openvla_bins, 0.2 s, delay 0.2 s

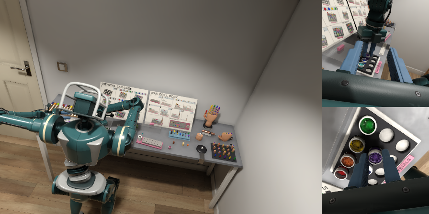R -480 181 1784, -15 76 63, 63 57 -54, 23. L -683 64 1640, 98 1 22, 16 64 -76, 44. Base. Camera 1369, 16 -76 -63

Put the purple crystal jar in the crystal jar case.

128 128 128 128 128 128 1 128 128 128 128 128 128 101 128 128 128
